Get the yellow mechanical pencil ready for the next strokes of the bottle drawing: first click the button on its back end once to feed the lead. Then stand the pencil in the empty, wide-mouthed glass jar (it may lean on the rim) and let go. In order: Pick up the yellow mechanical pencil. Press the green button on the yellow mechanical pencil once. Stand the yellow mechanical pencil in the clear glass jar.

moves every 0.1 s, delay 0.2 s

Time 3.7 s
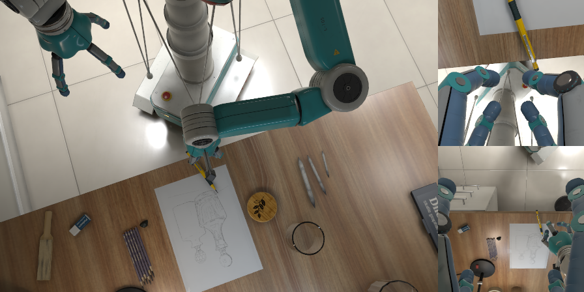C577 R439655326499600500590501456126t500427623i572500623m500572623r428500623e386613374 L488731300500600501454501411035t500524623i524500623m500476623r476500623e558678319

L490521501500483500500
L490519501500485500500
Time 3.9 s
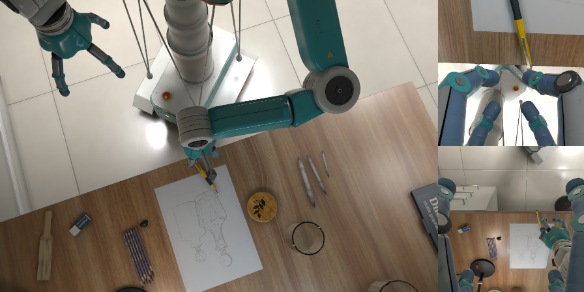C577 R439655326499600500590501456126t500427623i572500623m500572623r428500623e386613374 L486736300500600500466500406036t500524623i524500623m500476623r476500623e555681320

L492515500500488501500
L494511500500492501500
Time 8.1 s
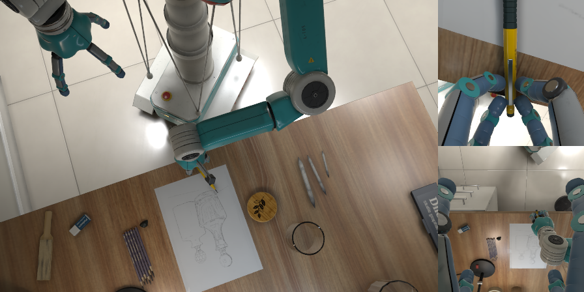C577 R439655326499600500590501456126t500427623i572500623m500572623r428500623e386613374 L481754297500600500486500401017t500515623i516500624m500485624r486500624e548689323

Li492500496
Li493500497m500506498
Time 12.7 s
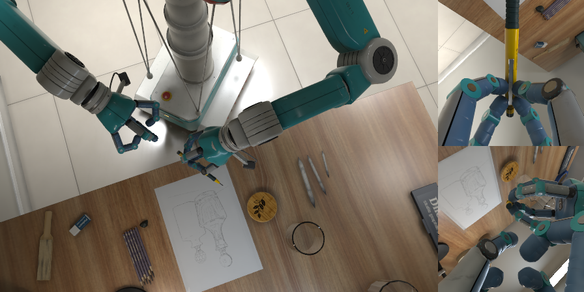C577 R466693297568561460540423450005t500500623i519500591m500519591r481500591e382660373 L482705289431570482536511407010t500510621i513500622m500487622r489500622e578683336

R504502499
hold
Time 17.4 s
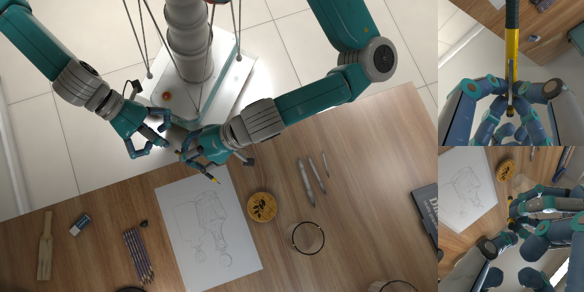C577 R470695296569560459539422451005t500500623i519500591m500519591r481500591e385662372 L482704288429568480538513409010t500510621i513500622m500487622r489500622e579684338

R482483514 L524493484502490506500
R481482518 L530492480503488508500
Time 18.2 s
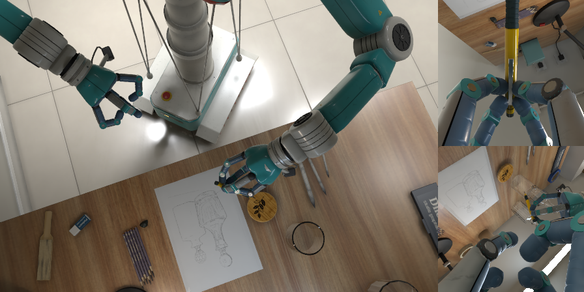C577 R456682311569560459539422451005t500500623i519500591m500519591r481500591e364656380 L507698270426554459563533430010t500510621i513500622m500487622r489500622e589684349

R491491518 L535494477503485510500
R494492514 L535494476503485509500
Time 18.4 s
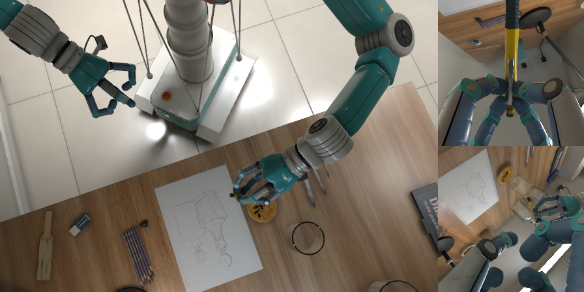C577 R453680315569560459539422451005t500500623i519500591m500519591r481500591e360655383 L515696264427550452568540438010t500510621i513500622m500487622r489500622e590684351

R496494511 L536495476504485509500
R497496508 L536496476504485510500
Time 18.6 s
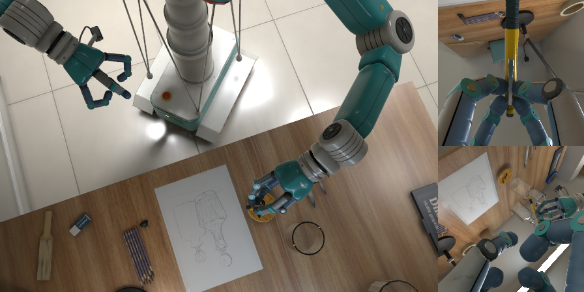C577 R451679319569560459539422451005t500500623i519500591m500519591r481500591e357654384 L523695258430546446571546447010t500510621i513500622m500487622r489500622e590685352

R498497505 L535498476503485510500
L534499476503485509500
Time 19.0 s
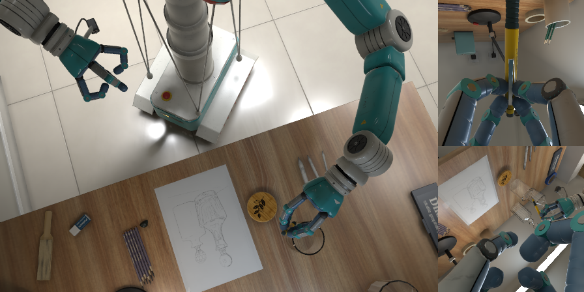C577 R450678321569560459539422451005t500500623i519500591m500519591r481500591e356654386 L538695247437540433573559467010t500510621i513500622m500487622r489500622e589686352

L523507485502492505500
L515506490
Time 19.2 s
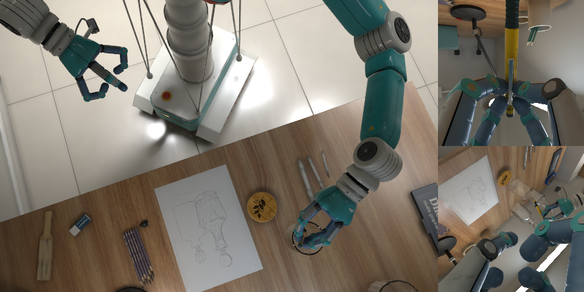C577 R450678321569560459539422451005t500500623i519500591m500519591r481500591e355654386 L545696242441538429572564475010t500510621i513500622m500487622r489500622e589686351

L509505494
hold
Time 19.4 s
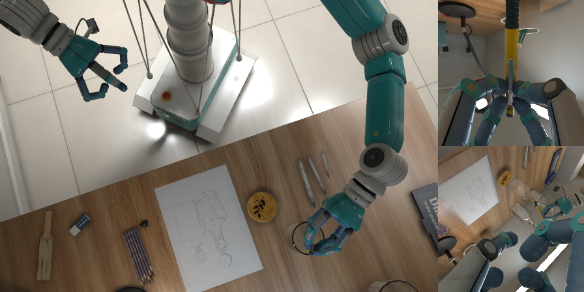C577 R450678321569560459539422451005t500500623i519500591m500519591r481500591e355654386 L548697240443538427572566478010t500510621i513500622m500487622r489500622e587687350

hold
hold
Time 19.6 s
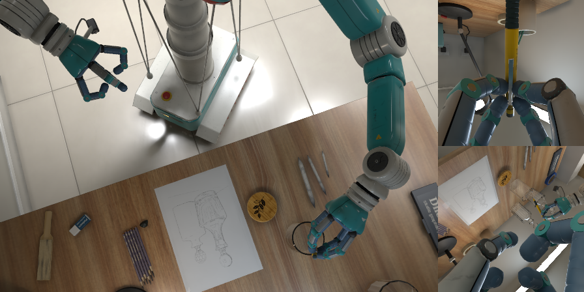C577 R450678321569560459539422451005t500500623i519500591m500519591r481500591e355654386 L549698239443538427572566478010t500510621i513500622m500487622r489500622e587687349

L500504501
L500510502
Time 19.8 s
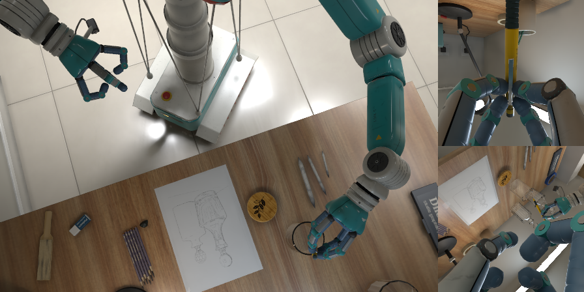C577 R450678321569560459539422451005t500500623i519500591m500519591r481500591e355654386 L549698239443538427572566478010t500510621i513500622m500487622r489500622e587687349

L500519502
L500527502499499500500
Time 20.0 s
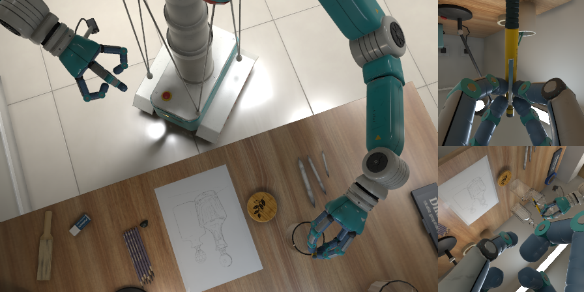C577 R450678321569560459539422451005t500500623i519500591m500519591r481500591e355654386 L549701239443538427572566478010t500510621i513500622m500487622r489500622e586688350

L500531502e486519504
L500532502
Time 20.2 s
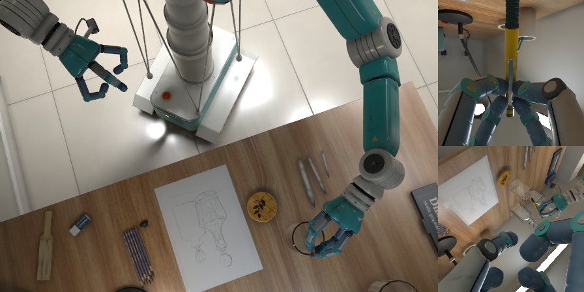C577 R450678321569560459539422451005t500500623i519500591m500519591r481500591e355654386 L549707240443538427572565477010t500510621i513500622m500487622r489500622e585691351

L500530501
L500525501
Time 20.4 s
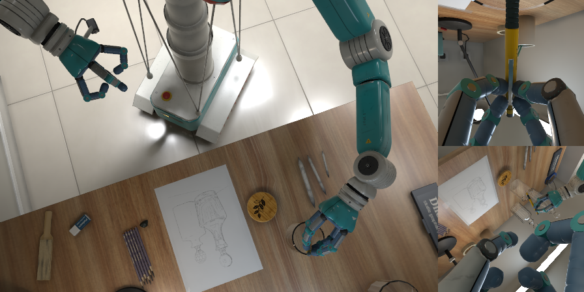C577 R450678321569560459539422451005t500500623i519500591m500519591r481500591e355654386 L549714240443537427572565477010t500510621i513500622m500487622r489500622e581695351

L500517501
L501510501
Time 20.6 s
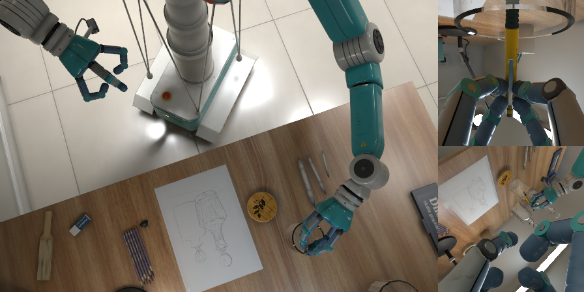C577 R450678321569560459539422451005t500500623i519500591m500519591r481500591e355654386 L549720240443537427572565477010t500510621i513500622m500487622r489500622e579697352

L501504501
hold
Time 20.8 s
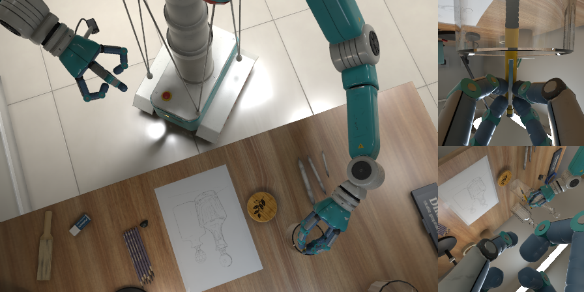C577 R450678321569560459539422451005t500500623i519500591m500519591r481500591e355654386 L549723240443537427572565477010t500510621i513500622m500487622r489500622e578698352

hold
hold
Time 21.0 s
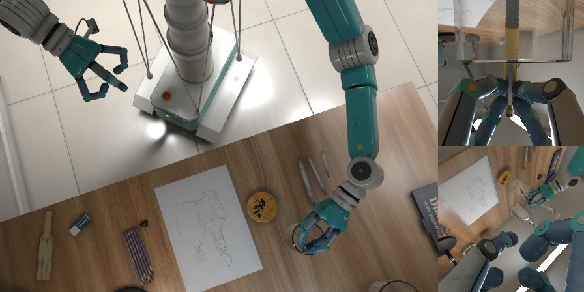C577 R450678321569560459539422451005t500500623i519500591m500519591r481500591e355654386 L549723240443537427572565477010t500510621i513500622m500487622r489500622e578698352

L500500500
L500502500
L500504501
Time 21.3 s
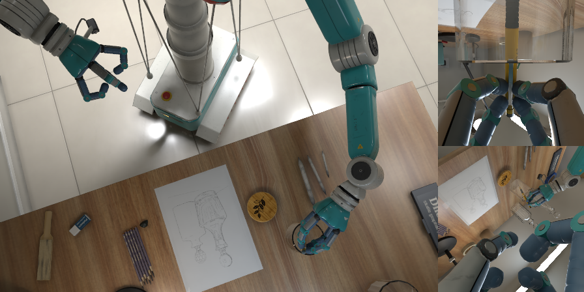C577 R450678321569560459539422451005t500500623i519500591m500519591r481500591e355654386 L549724240443537427572565478010t500510621i513500622m500487622r489500622e578698351

L500503501
L500502500
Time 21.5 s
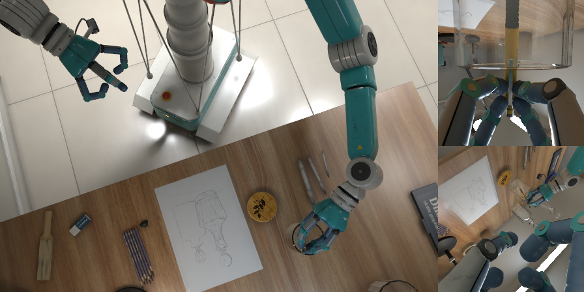C577 R450678321569560459539422451005t500500623i519500591m500519591r481500591e355654386 L549725240443538427572565478010t500510621i513500622m500487622r489500622e577699351

L500501500
Lt500494497i488500494m500512494r511500494
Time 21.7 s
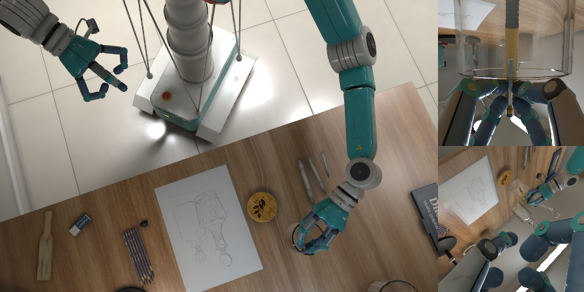C577 R450678321569560459539422451005t500500623i519500591m500519591r481500591e355654386 L549726240443537427572565478010t500510621i513500622m500487622r489500622e577699351

Lt500502500i498500498m500502498r501500498
Lt500508502i505500501m500495501r493500501
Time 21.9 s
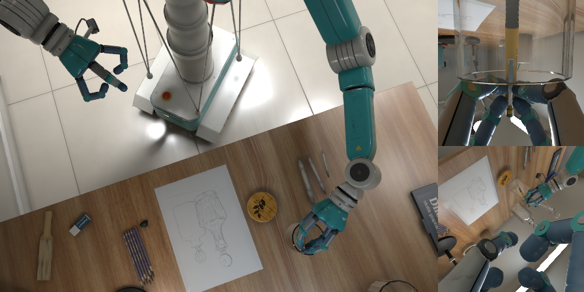C577 R450678321569560459539422451005t500500623i519500591m500519591r481500591e355654386 L549726240443537427572565478010t500510621i513500622m500487622r489500622e576699351

Lt500509502i507500501m500494501r492500501
Lt500508502i507500502m500494502r492500502
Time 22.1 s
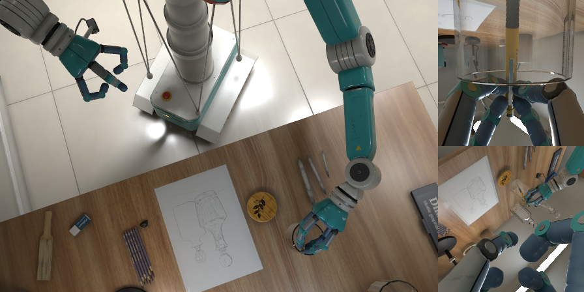C577 R450678321569560459539422451005t500500623i519500591m500519591r481500591e355654386 L549726240443537427572565478014t500513621i513500622m500486622r487500622e576699351

L501498501t500505501i506500501m500494501r494500501
L501497501t500504500
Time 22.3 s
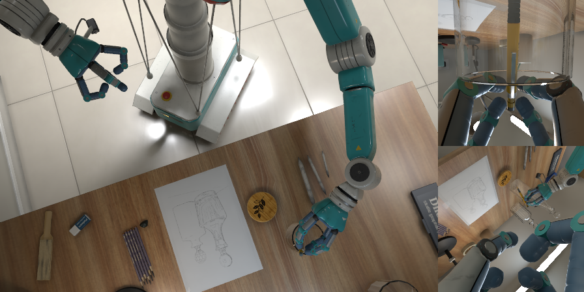C577 R450678321569560459539422451005t500500623i519500591m500519591r481500591e355654386 L549726240443537427572565478023t500519623i518500623m500482623r482500623e576699351

Lt500505500i504500500m500496500r496500500
L500496500i504500500m500496500r496500500
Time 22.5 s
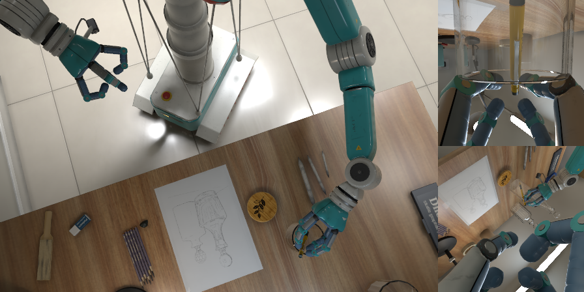C577 R450678321569560459539422451005t500500623i519500591m500519591r481500591e355654386 L549726240443537427572565478029t500521623i521500623m500479623r479500623e577699351

L500495501t500503500i504500500m500496500r496500500
L502493503t500508500i509500500m500491500r491500500
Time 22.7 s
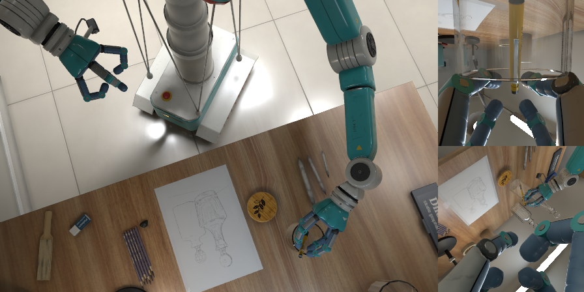C577 R450678321569560459539422451005t500500623i519500591m500519591r481500591e355654386 L549725240443538427572565478034t500524623i523500623m500477623r477500623e577699351

L504491506t500507500
L508484511
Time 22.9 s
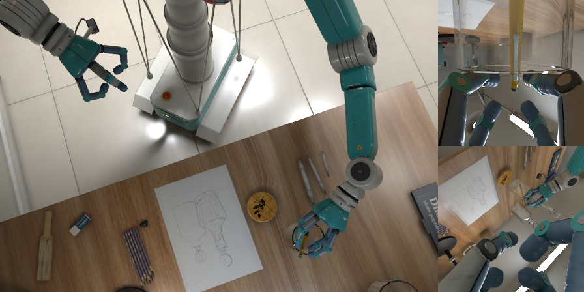C577 R450678321569560459539422451005t500500623i519500591m500519591r481500591e355654386 L549724240443538427572565478039t500527623i526500623m500474623r474500623e578698352

L512478516
L515472520
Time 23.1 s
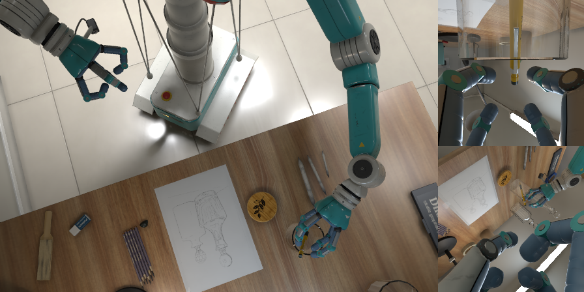C577 R450678321569560459539422451005t500500623i519500591m500519591r481500591e355654386 L551721242444538427572565478049t500531623i531500623m500470623r470500623e580697354

L516470522
L515472521
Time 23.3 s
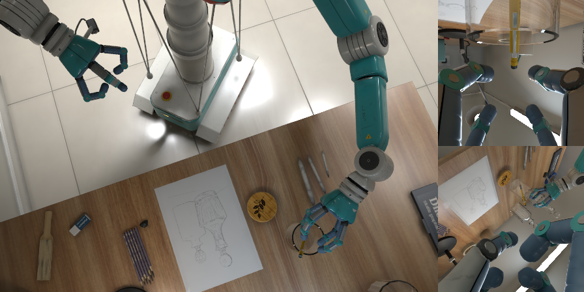C577 R450678321569560459539422451005t500500623i519500591m500519591r481500591e355654386 L554716246444538426572565478050t500532623i532500623m500469623r469500623e585695358

L513476518e513493517
L509483513
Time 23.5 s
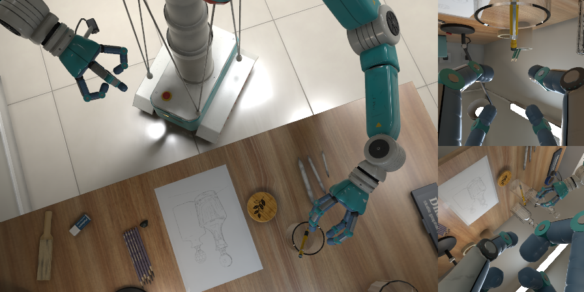C577 R450678321569560459539422451005t500500623i519500591m500519591r481500591e355654386 L558710251444538426572565478050t500532623i532500623m500469623r468500623e590692363

L506490508
L503495504
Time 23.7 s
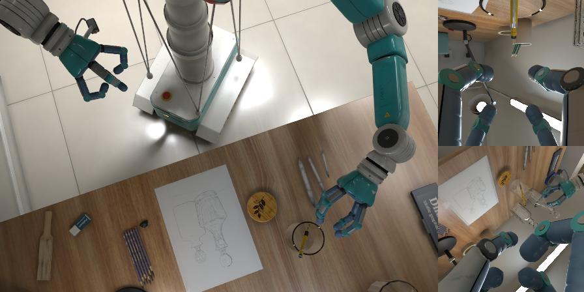C577 R450678321569560459539422451005t500500623i519500591m500519591r481500591e355654386 L560706254444537426572565478050t500532623i532500623m500468623r468500623e592691365

hold
hold
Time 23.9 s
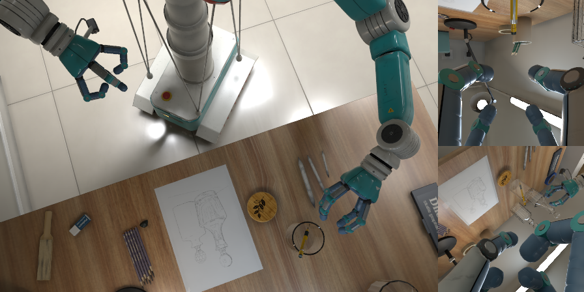C577 R450678321569560459539422451005t500500623i519500591m500519591r481500591e355654386 L561705255443538427572565478050t500532623i532500623m500468623r468500623e593691366

hold
hold
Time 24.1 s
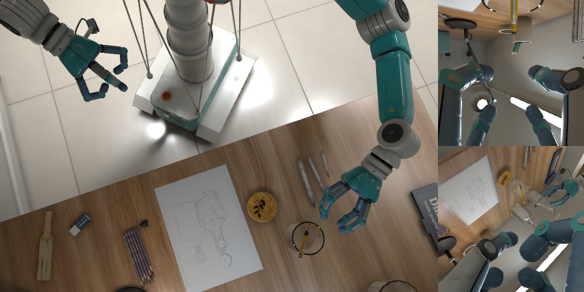C577 R450678321569560459539422451005t500500623i519500591m500519591r481500591e355654386 L561705255443537427572565478050t500532623i532500623m500468623r468500623e593691366

hold
hold
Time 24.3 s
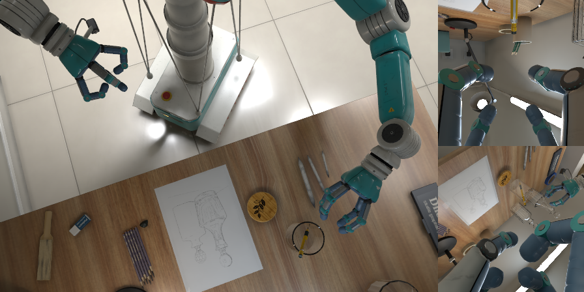C577 R450678321569560459539422451005t500500623i519500591m500519591r481500591e355654386 L561705255443537427572565478050t500532623i532500623m500468623r468500623e593691366

hold
hold
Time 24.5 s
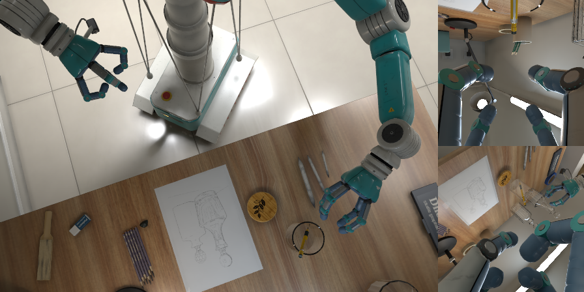C577 R450678321569560459539422451005t500500623i519500591m500519591r481500591e355654386 L561705255443537427572565478050t500532623i532500623m500468623r468500623e593691366

hold
hold
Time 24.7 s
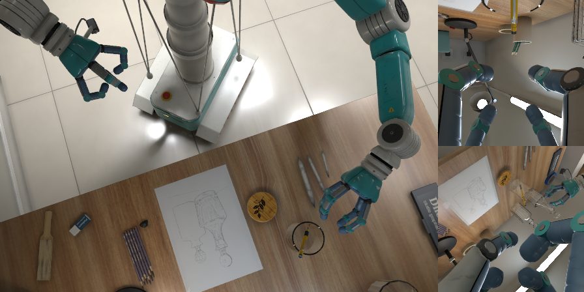C577 R450678321569560459539422451005t500500623i519500591m500519591r481500591e355654386 L561705255443537427572565478050t500532623i532500623m500468623r468500623e593691366

done
